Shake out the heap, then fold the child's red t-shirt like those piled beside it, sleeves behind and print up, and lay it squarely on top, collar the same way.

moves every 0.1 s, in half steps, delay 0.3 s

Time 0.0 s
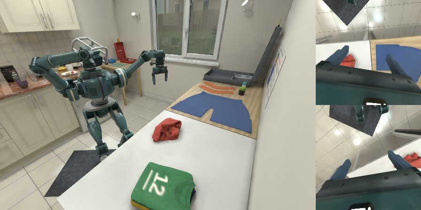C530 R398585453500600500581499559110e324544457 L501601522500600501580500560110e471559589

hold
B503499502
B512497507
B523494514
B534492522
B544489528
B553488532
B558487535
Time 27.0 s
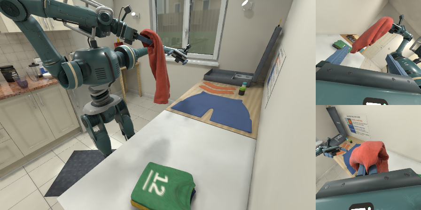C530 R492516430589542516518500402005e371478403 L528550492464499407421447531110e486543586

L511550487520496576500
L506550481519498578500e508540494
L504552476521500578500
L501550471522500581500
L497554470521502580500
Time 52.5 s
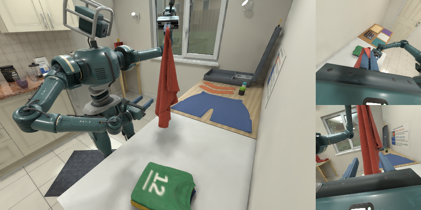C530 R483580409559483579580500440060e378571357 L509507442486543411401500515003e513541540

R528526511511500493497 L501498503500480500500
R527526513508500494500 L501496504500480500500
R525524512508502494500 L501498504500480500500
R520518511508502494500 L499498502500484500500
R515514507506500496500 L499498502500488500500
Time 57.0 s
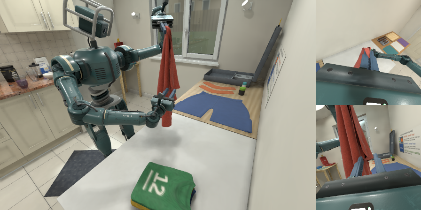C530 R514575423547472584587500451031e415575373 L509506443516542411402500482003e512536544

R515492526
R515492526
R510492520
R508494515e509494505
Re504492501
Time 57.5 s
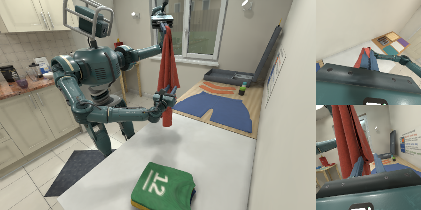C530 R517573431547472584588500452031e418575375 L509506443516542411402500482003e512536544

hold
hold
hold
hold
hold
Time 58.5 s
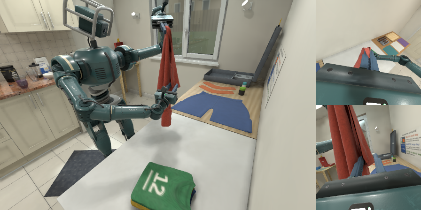C530 R519572434547472584587500451031e420574376 L509506443516542411402500482003e512536544

hold
hold
R503500505
R506500508500500500497
R505502510
R505502510
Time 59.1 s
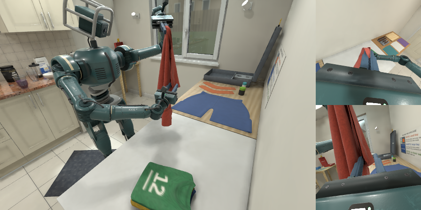C530 R519572434547472584587500451031e420574376 L509506443516542411402500482003e512536544

R506502508
R506502508
hold
R501500503500500500497
hold
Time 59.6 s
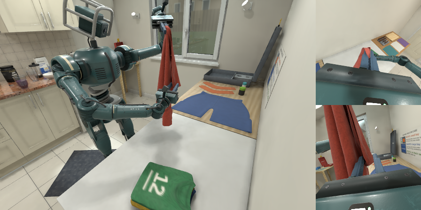C530 R520573436547472584587500451028e422574378 L509506443516542411402500482003e512536544

hold
hold
hold
R500500500500500500488
hold
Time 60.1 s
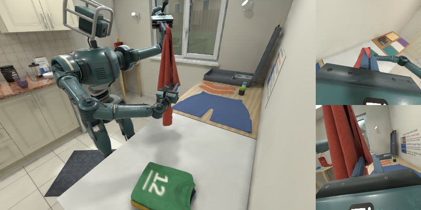C530 R521573437547472584587500452025e422575379 L509506443516542411402500482003e512536544

hold
hold
R500500500500500500493
R500500500500500500493
hold
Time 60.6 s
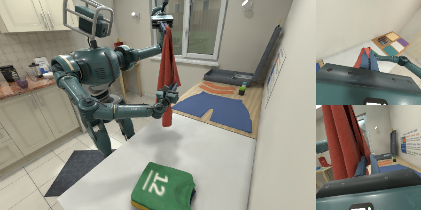C530 R521573437547472584587500452013e422575379 L509506443516542411402500482003e512536544

hold
hold
hold
hold
hold
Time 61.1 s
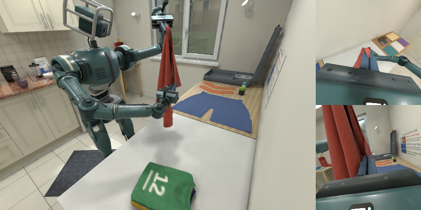C530 R521573437547472584587500452003e422575379 L509506443516542411402500482003e512536544

hold
hold
hold
hold
hold
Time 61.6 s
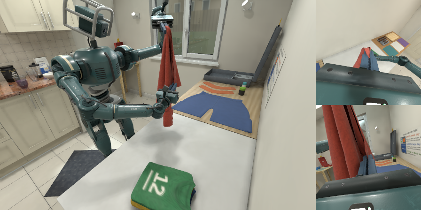C530 R521573437547472584587500452003e422575379 L509506443516542411402500482003e512536544

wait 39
R495498496497500501500 L501502503502502501500
R488494490495500503500 L503504503502504501500
R480486479487502506500 L504506506502512501500
R471478467481504513500 L507510511504518499500
R464476461477504514500 L508510513506520500500
R462476463477502514500 L508510513506522500500
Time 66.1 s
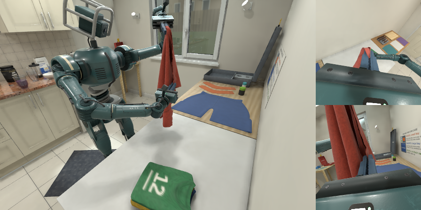C530 R519572436547476585587500451003e421574377 L510507443514543411401500485003e512536544

R462476463477502514500 L508512513506522500500
R462476461477502514500e456420467 L510512514506522500500
R462476461477502514500e457420476 L510512514507522498500e502504494
R462474461477502514500 L508512513507522498500
R464472463477502514500 L508512513506522500500
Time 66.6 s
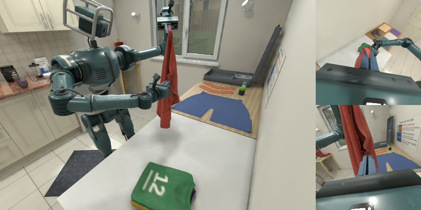C530 R508565424552503585585500448003e407553363 L512510447494548413400500507003e512541544

R465474466476504515500 L508514513506520500500
R468468469476502515500 L509514511506518500500
R470464476479500514500 L507514511505518497500
R473460481479502514500 L505516510505516497500
R476456484476502515500 L508518509507514498500
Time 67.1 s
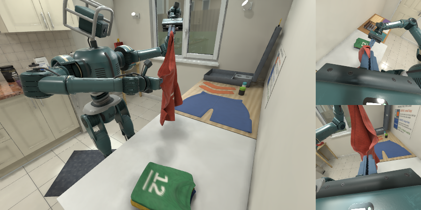C530 R499558415553525581584500445003e398538360 L515513450479553418403500524003e513541543

R477452486476500515500 L506518508507514498500
R477454486478500516500e490434526 L506518508505516497500
R477454486478502516500 L508518509505516497500
R477454486477502514500 L506518508505514497500
R475452486477502514500 L505518510505514497500
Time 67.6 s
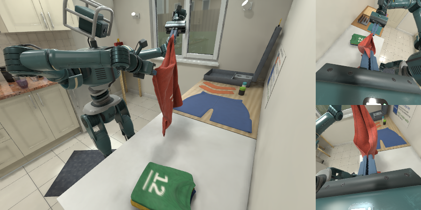C530 R492546410548549573583500445003e391520363 L516518453469558425408500538003e513542541

R476454484478502516500 L505518510505514497500
R477454486478500516500 L508516509505514497500
R478454484479500514500 L508516509505514497500
R481462488482500511500 L504514508505512497500
R486474491487500508500e502474526 L503510505505508497500
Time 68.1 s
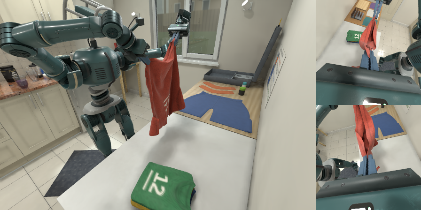C530 R485533405541569559582500443003e389505371 L518523456460562432414500551003e514543538

R493488496 L502504501503504499500
R498496499499500502500 L502502501
L500500500
hold
hold
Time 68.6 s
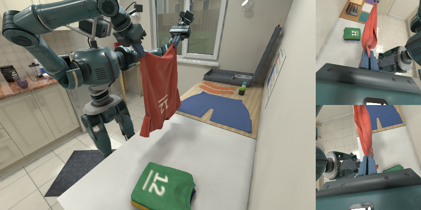C530 R482526403535579551582500443003e389497377 L519526457456565438418500557003e514543536

hold
hold
hold
hold
hold
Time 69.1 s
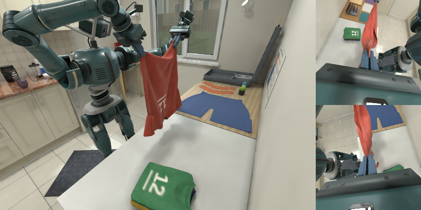C530 R482526403535579551582500443003e389498377 L519526457456565438418500557003e514543536

hold
hold
hold
hold
hold
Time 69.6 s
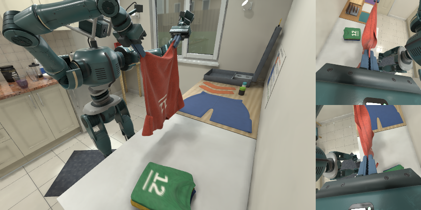C530 R482526403535579551582500443003e389498377 L519526457456565438418500557003e514543536

hold
hold
hold
hold
hold
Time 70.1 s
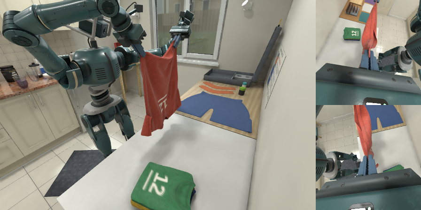C530 R482526403535579551582500443003e389498377 L519526457456565438418500557003e514543536

hold
hold
hold
hold
hold
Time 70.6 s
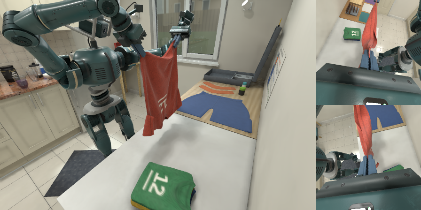C530 R482526403535579551582500443003e389498377 L519526457456565438418500557003e514543536

hold
hold
hold
hold
hold
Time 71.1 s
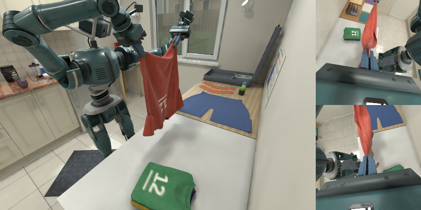C530 R482526403535579551582500443003e389498377 L519526457456565438418500557003e514543536

hold
hold
hold
hold
hold
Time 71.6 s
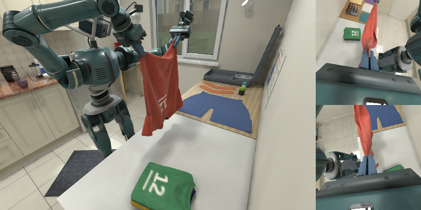C530 R482526403535579551582500443003e389498377 L519526457456565438418500557003e514543536

hold
hold
hold
hold
hold
hold
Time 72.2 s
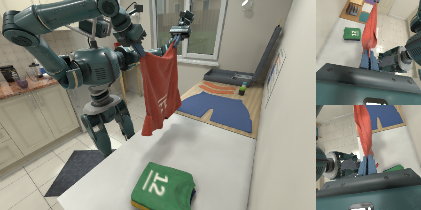C530 R482526403535579551582500443003e389498377 L519526457456565438418500557003e514543536

hold
R500450500 L500452500
R503422497 L503424497
R522508484 L522508484
R541614471e523534474 L541612471
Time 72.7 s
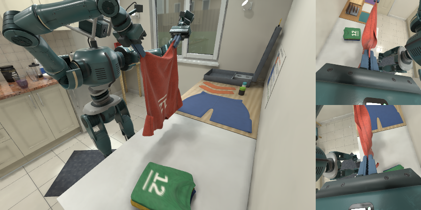C530 R482526403535579551582500443003e389498377 L519526457456565438418500557003e514543536

R538608474 L538606474
R510526495 L509526497
R457412530 L457414530
R430356547 L430360549
R482470511e491486510 L482470511
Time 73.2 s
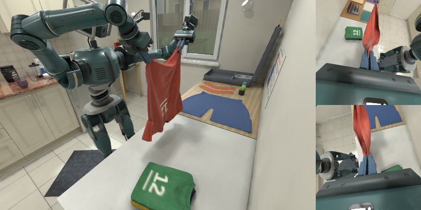C530 R488533399534579551582501443003e395501376 L526533452456565438418499557003e515546533

R551612464e532536479 L552610462
R564622457e535542476 L564620457
R521538486 L521538486
R452412531 L454412533
R423352551e456448534 L424354553
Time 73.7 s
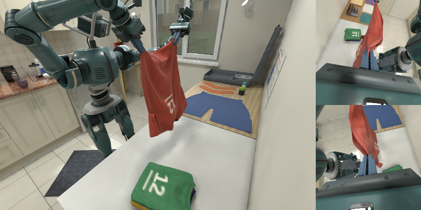C530 R484527401536579550582499443003e393499377 L522527455457565437418501557003e514543533

R476460515e484482512 L476460517
R538594474e519528479 L538594472
R538590474 L538588474
R494510504 L494510506
R469472519 L470472522
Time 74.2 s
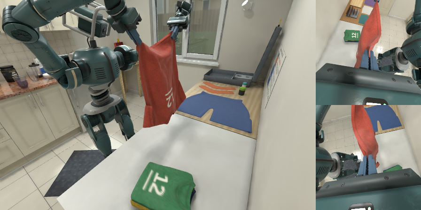C530 R479517405536579550582498443003e389495380 L516517459458565437418502557003e514538533

R482484511
hold
hold
hold
hold
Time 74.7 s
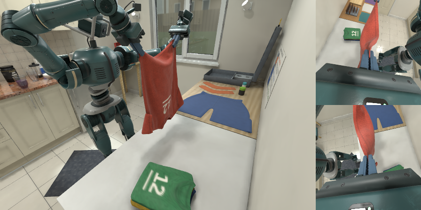C530 R481525404536579551582499443003e389497377 L518525458457565437418501557003e514543536

hold
hold
L503500499
R500500500 L502500501
L500500500
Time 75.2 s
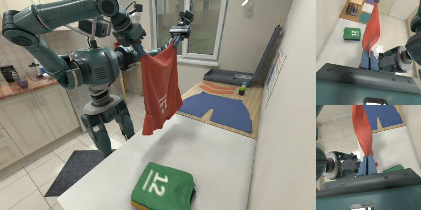C530 R482525403535579551582500443003e389497377 L519526457457565438418500557003e514543536

hold
hold
L500500500
R500500500
hold
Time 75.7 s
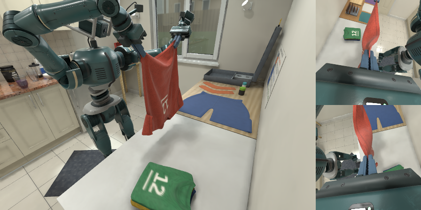C530 R482526403535579551582500443003e389498377 L520526457456565438418500557003e514543536

hold
hold
hold
hold
hold
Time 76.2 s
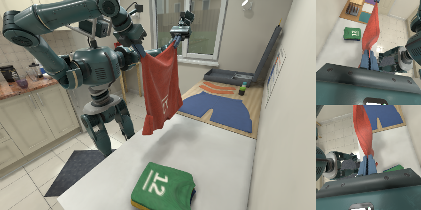C530 R482526403535579551582500443003e390498377 L520526457456565438418500557003e514543536

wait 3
B495498500
B483493500
B469487500
B458483500
B455482500
B459483500
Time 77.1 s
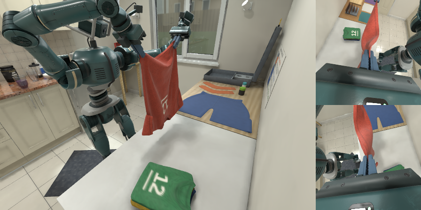C530 R480526403535579551582501443003e386498378 L518527457456565438418499557003e511543536

B472488500
B487495500
hold
hold
hold
